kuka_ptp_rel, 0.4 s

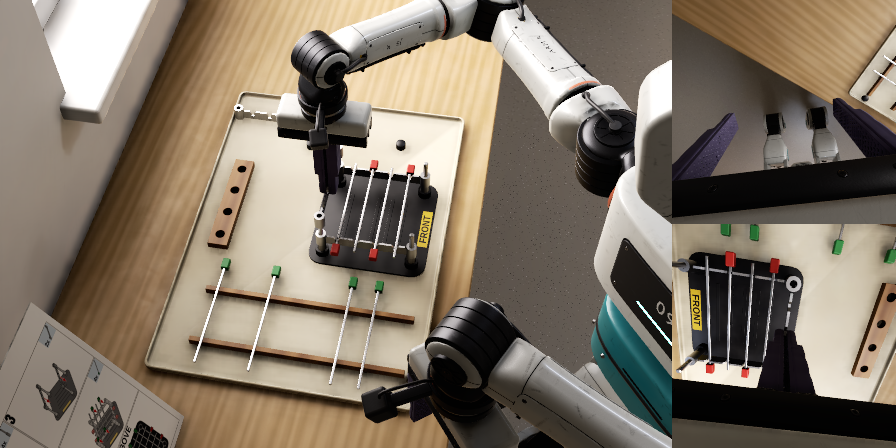R joints 82 95 -70 106 -86 101 139, 336 -513 92, 0 0 -100, 79 -61 0, 3. L joints 128 11 -100 76 -53 97 -116, 441 24 263, 0 0 -100, 0 -100 0, 128. Torso joints 260. Camera 704 362 1260, -24 -55 -80, -90 44 -4

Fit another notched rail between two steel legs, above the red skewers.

R: PTP_REL {A1 -2.23, A2 0.75, A3 -2.02, A4 0.67, A5 -0.79, A6 -4.19, A7 -0.24}
R: GRIP(0.0)
